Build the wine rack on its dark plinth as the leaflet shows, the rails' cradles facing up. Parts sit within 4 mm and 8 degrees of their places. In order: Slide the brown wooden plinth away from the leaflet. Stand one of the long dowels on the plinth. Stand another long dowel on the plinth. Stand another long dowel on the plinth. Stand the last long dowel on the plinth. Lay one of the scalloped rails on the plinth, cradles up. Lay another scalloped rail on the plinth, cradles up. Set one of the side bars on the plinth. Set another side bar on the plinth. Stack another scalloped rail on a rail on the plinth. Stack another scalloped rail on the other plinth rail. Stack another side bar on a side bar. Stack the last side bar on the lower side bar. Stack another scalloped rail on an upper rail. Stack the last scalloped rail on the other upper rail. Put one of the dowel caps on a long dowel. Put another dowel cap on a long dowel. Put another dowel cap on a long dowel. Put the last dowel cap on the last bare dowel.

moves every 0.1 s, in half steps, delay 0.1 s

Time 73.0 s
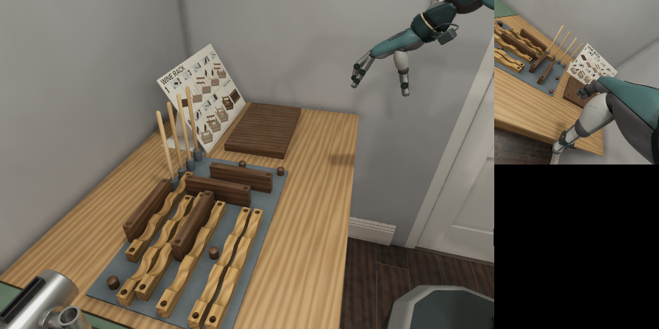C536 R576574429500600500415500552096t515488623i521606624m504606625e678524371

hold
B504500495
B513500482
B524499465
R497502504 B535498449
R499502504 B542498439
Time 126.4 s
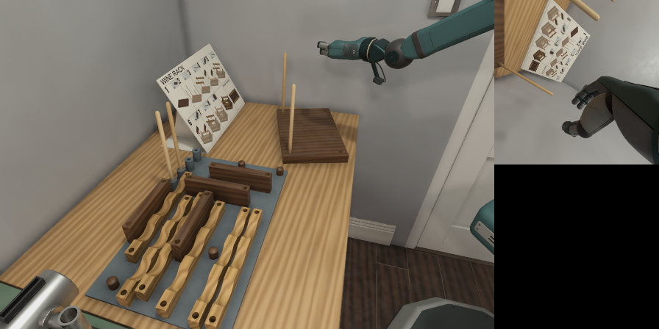C536 R565572506494512599400497495040t515519624i521574625m504575625e647520398

R508484515520500477500
R506490511515500482500
R503494507508500489500
hold
hold
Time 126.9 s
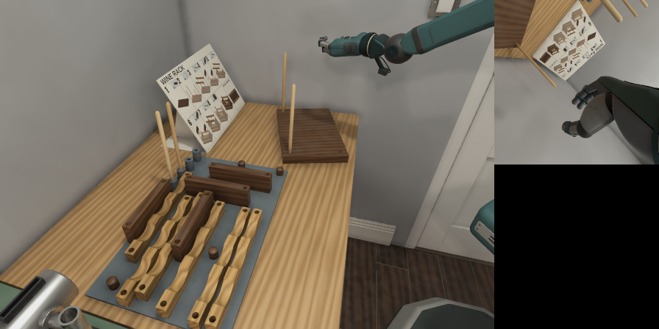C536 R566569510495500600401515495040t515519624i521574625m504575625e647520398

hold
B501500503
B503500511
B507500523
R498500500 B511500535
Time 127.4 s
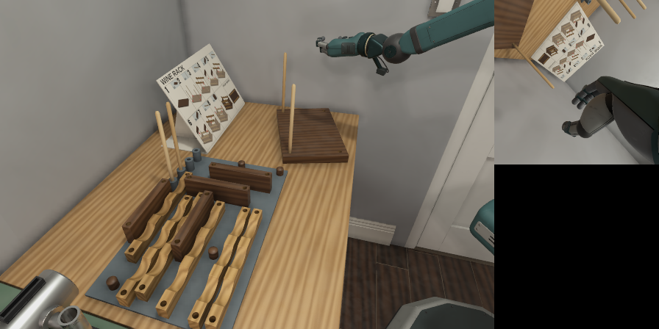C536 R563569508493500600401514493040t515519624i521574625m504575625e646520399

R498500500 B515501545
B518501555
R498500498500500500500 B520501562
B522501568
B523502574
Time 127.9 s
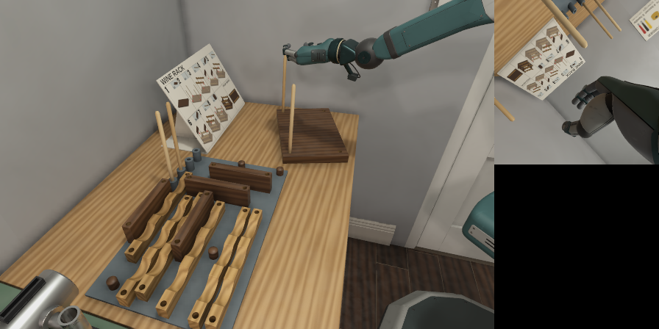C536 R531569491473500596405514473040t515519624i521574625m504575625e636520400

B524502578
B525502577
R500500500 B525502576
B524502573
B522502568
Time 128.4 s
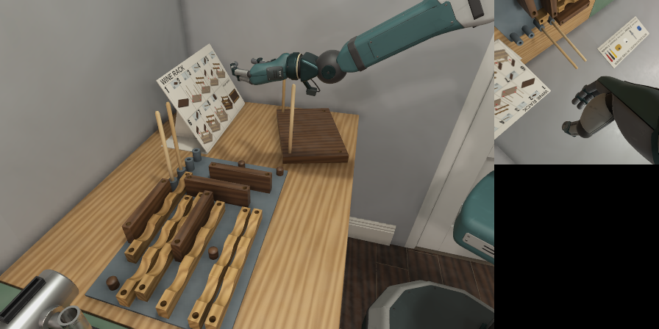C536 R492569455446500584417514447040t515519624i521574625m504575625e619520398

B520501562
B517501554
B515501546
R502498500 B511501537
B508501525
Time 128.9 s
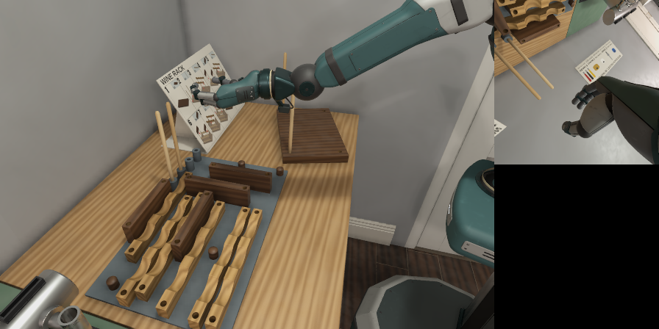C536 R470569422429500571430514430040t515519624i521574625m504575625e605520393

B504501512
R502500502
hold
hold
R498500500
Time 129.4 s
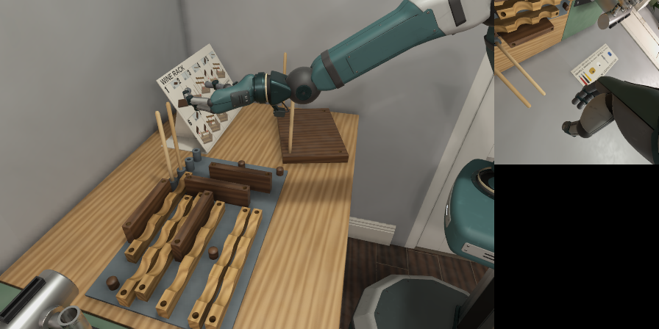C536 R469569419428500569431514429040t515519624i521574625m504575625e604520393

hold
hold
R498504500 B500500500
R490526502
R479552505
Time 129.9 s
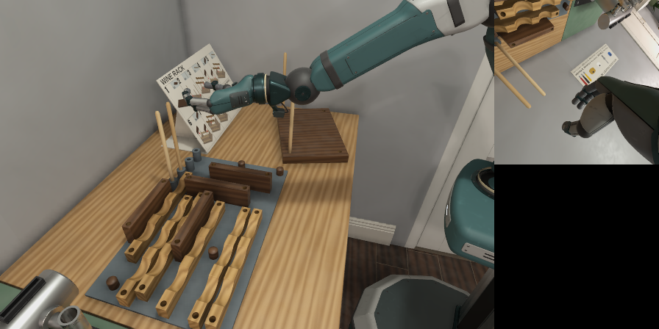C536 R468571419428500569431514429040t515519624i521574625m504575625e602521393

R469576505
R463588506500500500500
R461592506
R463594506
R463594504
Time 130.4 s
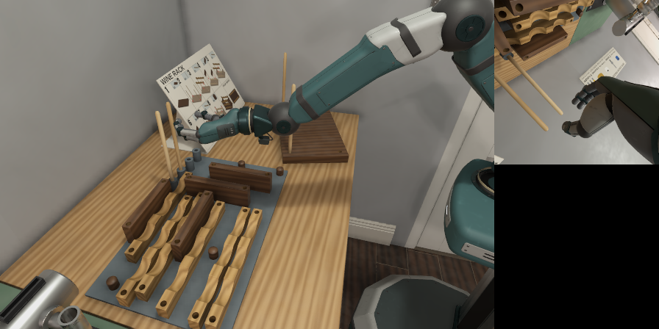C536 R458594421428500570431514429040t515519624i521574625m504575625e586534395

R463590504
R469574503
R479554503
R490528500
hold
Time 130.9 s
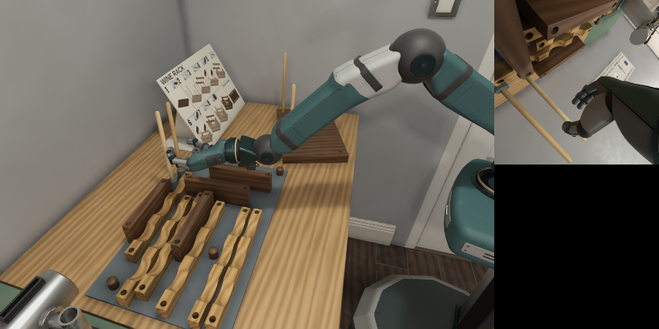C536 R451611422428500570431514429040t515519624i521574625m504575625e576546397

R500500498
hold
R496500501500500500500
R480500511
R464500521500502500500
R460502524
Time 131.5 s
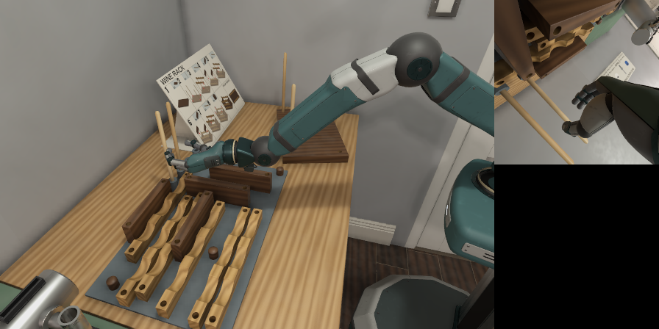C536 R448611423429500570431514429040t515519624i521574625m504575625e573550398

R460502522500502500500
R463502519500502500500
R467502517
R480500509
hold
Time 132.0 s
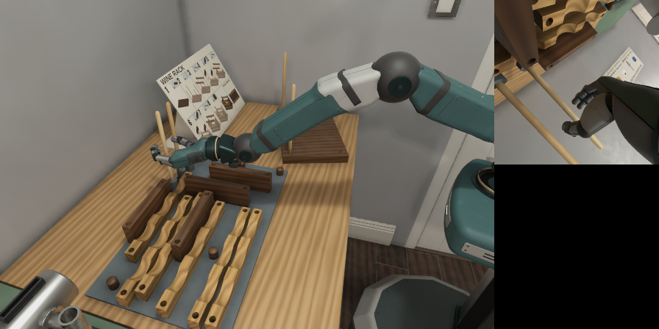C536 R438612429430500571429515431040t515519624i521574625m504575625e569558400

R500500498
hold
Rt500505500i500496500m500495500
hold
Ri500496500m500495500
Rt500503500i500496500m500495500
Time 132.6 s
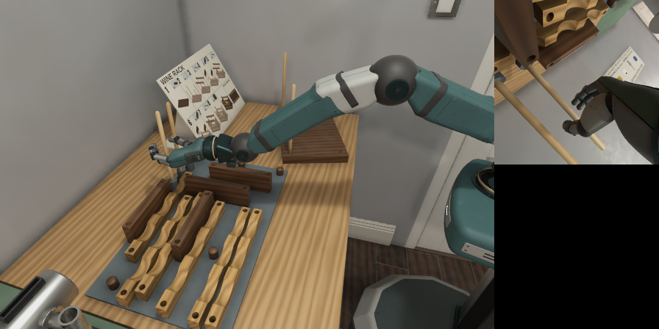C536 R438612429430500571429515431032t515523624i521571625m504570625e569558400

Rt500503500i500496500m500495500
Ri500496500m500495500
Rt500503500i500496500m500495500
Rt500503500i500496500m500495500
Rt500503500i500496500m500495500
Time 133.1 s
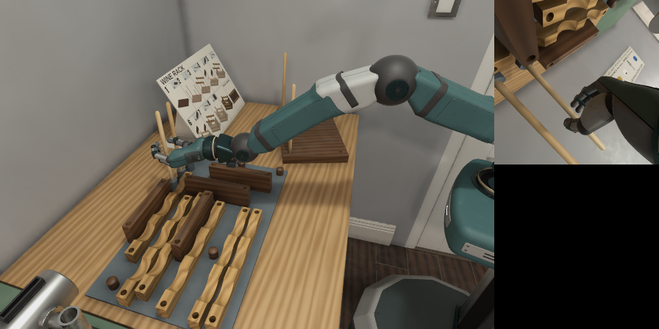C536 R438612429430500571429515431023t515527624i521565625m504564625e569558400

Rt500504500i500496500m500495500
Ri500496500m500495500
Rt500504500i500496500m500495500
Rt500504500i500496500m500494499
Ri500496500m500494499
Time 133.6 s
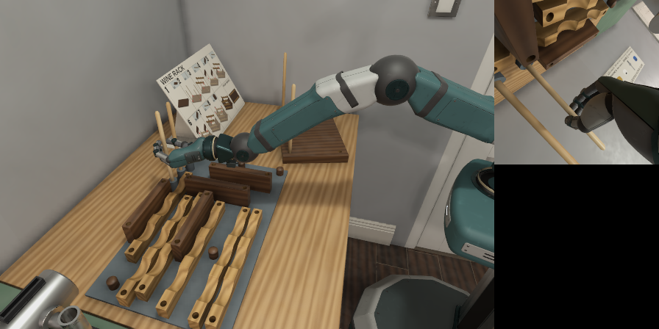C536 R438612429430500571429515431011t516531624i521559625m504556626e569558400

Rt499499500i500496500m500500499
Rt500502500i500499500m500499500
Rt500508498i500498499m500498499
Rt501513496i500495497m500496498
Rt501515495i499492497m500494497
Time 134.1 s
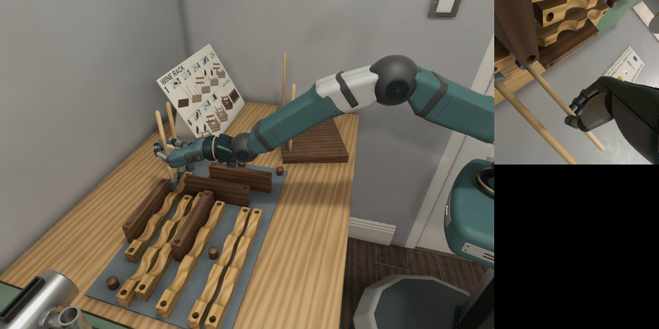C536 R438612429430500571429515431008t516532625i521557625m504554626e569558400

hold
hold
R500472500t501513496
R500444500
R504430499
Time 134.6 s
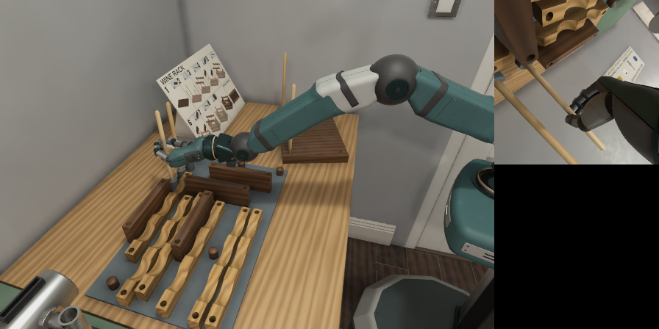C536 R438608429430500571429515431007t516533624i521556625m503554626e571555399

R510430500
R527426496
R548422491
R565422488
R573422487
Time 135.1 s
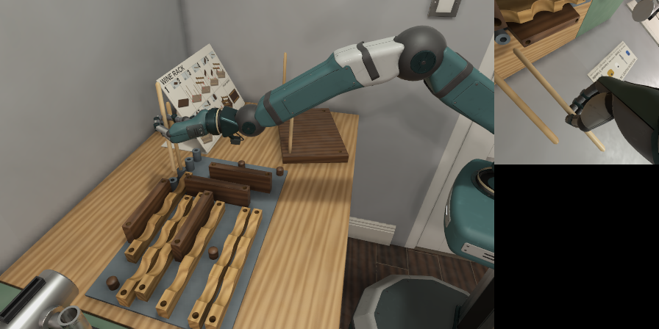C536 R444590428430500571430515431007t516533624i520556625m503554625e578543398

R577420487
R577420487
R577422487
R576424489
R578422490
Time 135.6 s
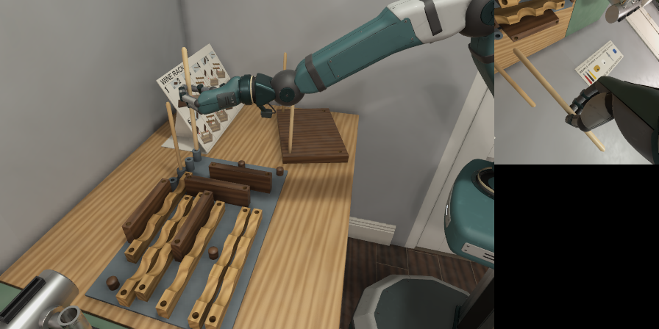C536 R466567423429500571430514430007t516533624i520556625m503554625e604520394

R578422490
R579426500t500513496
R580434516500504500500
R574456546500510500500
R564482574500516500500
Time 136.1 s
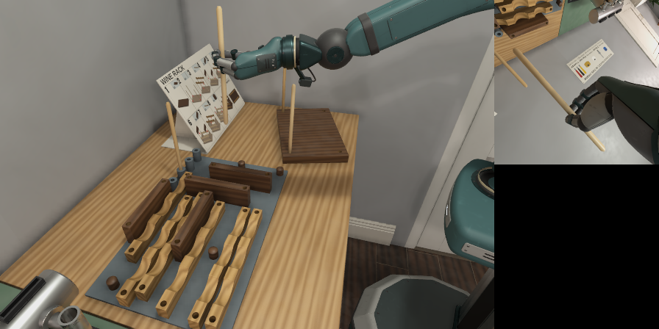C536 R485549422430500572429514431007t515533624i520556625m503554625e624512391

R544512594498518500500
R531530602498520500500
R525540603500520500500
R527542603500520500500
R533542602500520500500
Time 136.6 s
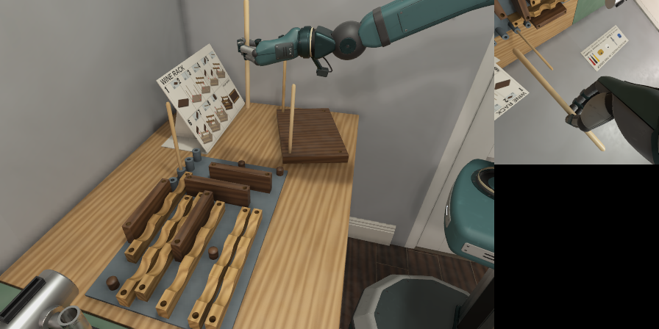C536 R497552445442500582419514443007t515533624i520556625m503554625e628511393

R535542600500520500500
R538544597500518500500
R542544595500518500500
R546542594500518500500
R548540594502518500500
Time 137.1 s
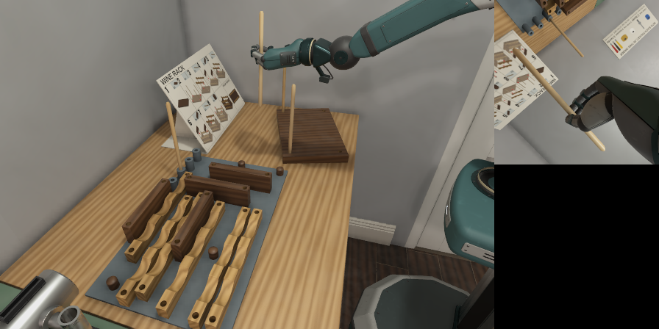C536 R508565474459500591410514459007t515533624i520556625m503554625e622513401

R551542593500518498500
R555542589500518498500
R560540586500518500500
R562542586500518500500
R564542585500518500500
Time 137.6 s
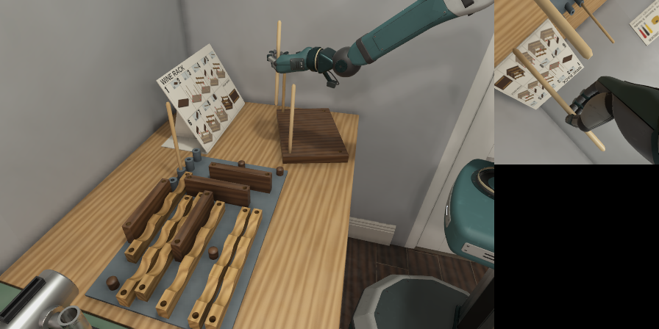C536 R521575495473500596405515473007t515533624i520556625m503554625e619516408

R565540581500518500500
R569540577500518500500
R571540576500518500500
R574540574500518500500t499512497i500492497
R576540572500518500500
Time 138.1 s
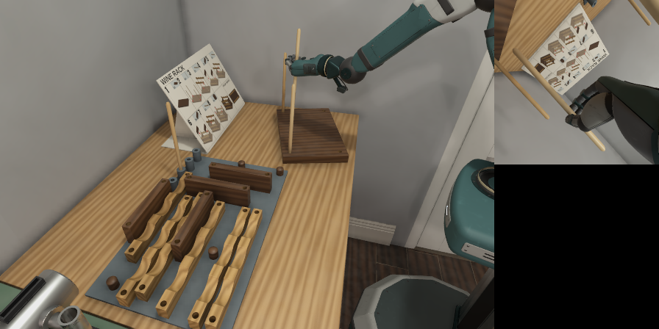C536 R539586516490500599402515490007t515533624i520556625m503554625e617520419

R579540569500518500500
R581540565500518500500
R583540563500518500500
R582538559500518500500
R572532547500514500500
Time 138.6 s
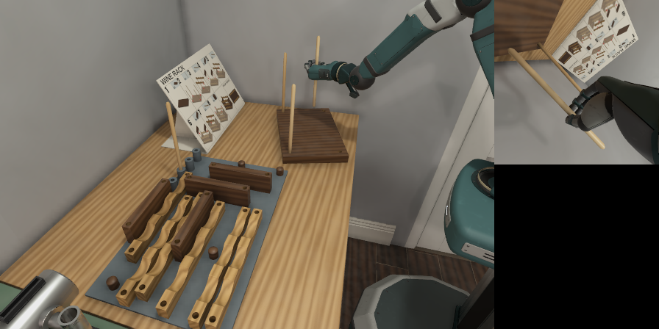C536 R563598536508500600401515508007t515533625i521556625m503554626e619526432

R555524535502512500500
R532514519
hold
R504500501
Rt501513495
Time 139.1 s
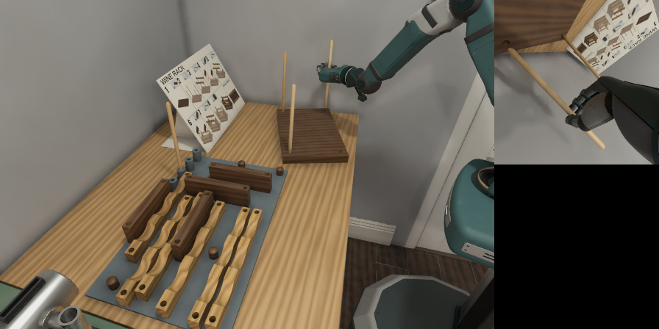C536 R572603542515499599402514514007t515533625i521556625m503554626e620528435

hold
hold
R500510500502500502500
R498518500503500507500
R498514500
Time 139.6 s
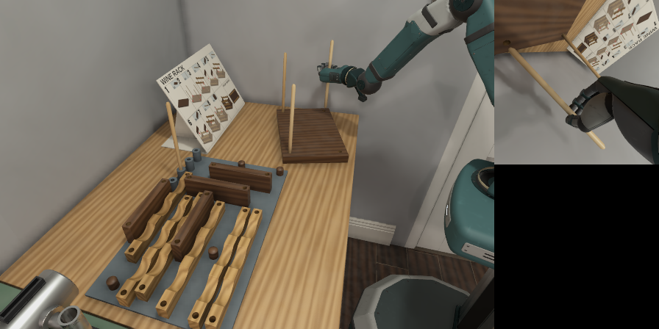C536 R573604542515499599402514515007t515533624i521556625m503554626e620529436

R500504500
hold
hold
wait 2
R500502498
R502506498
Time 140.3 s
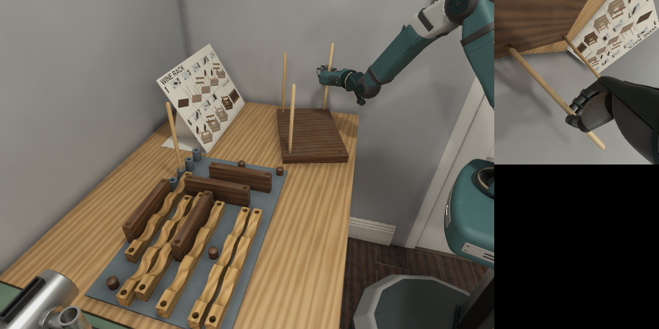C536 R572605542515498599402511515007t515533624i521556625m503554626e619530437

R500508500
R497510504
R497512504
R500510500
R502506498
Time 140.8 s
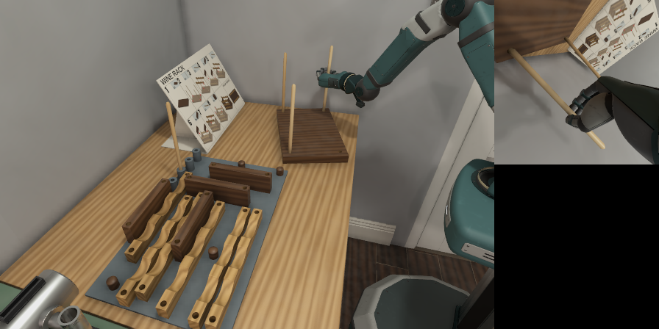C536 R572608543515498599402511515007t515533624i521556625m503554626e618532439

hold
hold
hold
R500508500
R500518500
R500522500
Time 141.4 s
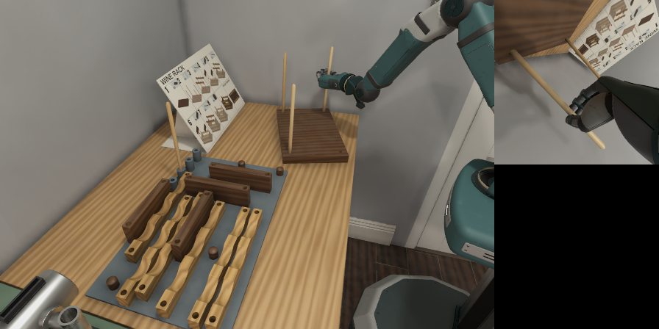C536 R572609542515498599402511515007t515533624i521556625m503554626e618532439

R500518500500500498500
R500510500
R500504500500500500500
hold
hold
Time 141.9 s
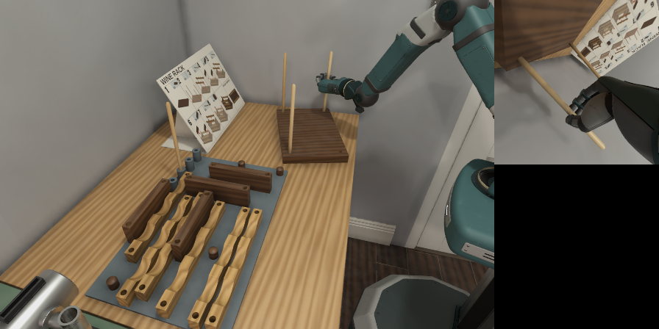C536 R572613542515498599402512515008t515532624i521556625m504554626e617534441

Rt501506499i500496499m501497499
Rt501500500i500499500m500499500
Rt500498500i500502500m500502500
Rt500496500i500504500m499504500
Rt500491500i500512500m500512500
Rt500491500i500512500m500514500
Rt500497500i500508500
hold
